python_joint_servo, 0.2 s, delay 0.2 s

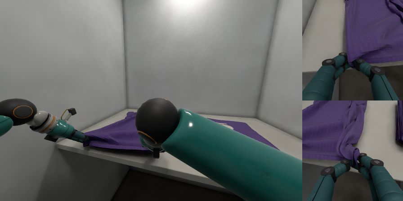R joints 50 13 -50 100 1 -90 152, 527 18 69, 71 3 -70, 3 -100 -1, 0, tips 0 -3 145, 12 4 147, -12 2 147. L joints 26 36 1 95 -137 66 -97, 583 336 49, 67 -22 -71, -30 -95 1, 0, tips 0 5 146, 12 -4 148, -12 -6 147. Torso joints 481. Base. Head 5 10. Camera 201 8 293, 98 9 -17, 9 -100 0
right.servo_j([0.881, 0.233, -0.867, 1.739, 0.014, -1.577, 2.657])
right.gripper.move(0.000)
right.move_thumb(0.000, -0.003, 0.145)
right.move_index(0.012, 0.004, 0.147)
right.move_middle(-0.012, 0.002, 0.147)
left.servo_j([0.447, 0.626, 0.014, 1.657, -2.388, 1.155, -1.700])
left.gripper.move(0.000)
left.move_thumb(0.000, 0.005, 0.146)
left.move_index(0.012, -0.004, 0.148)
left.move_middle(-0.012, -0.006, 0.147)
torso.move(0.481)
base.move(0.000, 0.000, 0.000)
head.move(0.088, 0.175)

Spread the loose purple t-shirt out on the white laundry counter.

right.servo_j([0.903, 0.209, -0.894, 1.709, 0.023, -1.568, 2.670])
right.move_thumb(0.000, 0.028, 0.124)
right.move_index(0.012, -0.022, 0.131)
right.move_middle(-0.012, -0.022, 0.131)
left.servo_j([0.431, 0.644, 0.027, 1.643, -2.374, 1.146, -1.711])
left.move_thumb(0.000, -0.029, 0.123)
left.move_index(0.012, 0.023, 0.131)
left.move_middle(-0.012, 0.020, 0.132)
head.move(0.088, 0.173)
